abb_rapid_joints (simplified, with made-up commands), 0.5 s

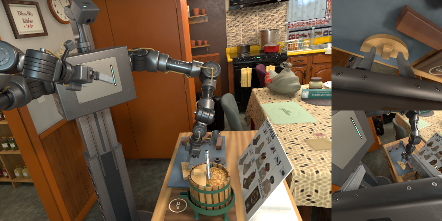R joints 84 41 -49 120 -61 46 -103, 368 -80 1398, -42 78 -46, 86 50 7, 110. L joints 67 50 -123 101 -38 -3 10, 326 313 841, -20 -28 -94, 82 -57 0, 50. Torso joints 913. Base. Camera 1137 -316 1546, -78 51 -35, 58 80 -14
T_ROB_R: MoveAbsJ [84.2,40.6,-48.9,119.6,-60.9,46.0,-103.5], v10, fine, tool0;
T_ROB_R: g_MoveTo 110.0;
T_ROB_L: MoveAbsJ [67.2,50.0,-123.2,101.3,-37.8,-3.2,9.5], v10, fine, tool0;
T_ROB_L: g_MoveTo 49.7;
Set_torso [912.7];
Set_base [0.0,0.0,0.0];

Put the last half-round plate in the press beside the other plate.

T_ROB_L: MoveAbsJ [64.9,48.6,-123.0,98.9,-36.3,-3.3,8.8], v40, fine, tool0;
T_ROB_L: g_MoveTo 0.3;
